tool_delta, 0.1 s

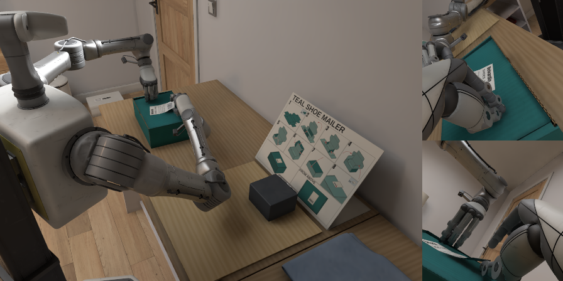R -168 725 1311, -40 47 79, -21 -88 42, 12, tips 15 30 134, 17 70 135, 7 47 80, -11 43 71. L -293 746 1409, 1 100 0, -40 0 91, 0, tips 18 -49 132, 27 -54 135, 6 -49 132, -11 -52 130. Base. Camera 857, 0 57 82, 100 0 0

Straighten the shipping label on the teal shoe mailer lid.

R503502502499491504501t501500500i500500500m500500500r500500500 L501501509500500500501t501488495i496508496m500499500r500499500 B500500500
